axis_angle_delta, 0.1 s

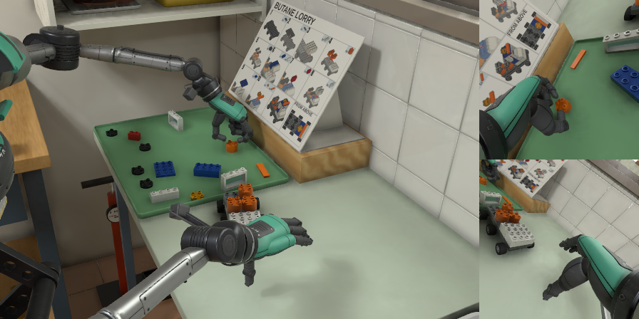R 567 -95 65, 26 29 -92, 77 52 38, 96, tips 15 -12 123, 21 106 124, 4 106 125, -13 107 122, -28 104 102. L 571 419 26, 0 1 -100, -94 35 0, 17, tips 17 -24 106, 17 -68 107, 6 -43 73, -10 -40 65, -21 -39 59. Base. Camera 391 -802 674, 14 86 -49, 99 -16 1

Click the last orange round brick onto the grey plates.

right position: 0.0 0.0 0.0; ring: 0.0 0.0 0.0
left position: 0.0 0.0 0.0; gripper: 1.7; thumb: 0.0 -0.1 0.1; index: 0.0 -0.1 0.1; middle: 0.0 0.0 0.2; ring: 0.0 0.0 0.0; little: 0.0 0.0 0.0
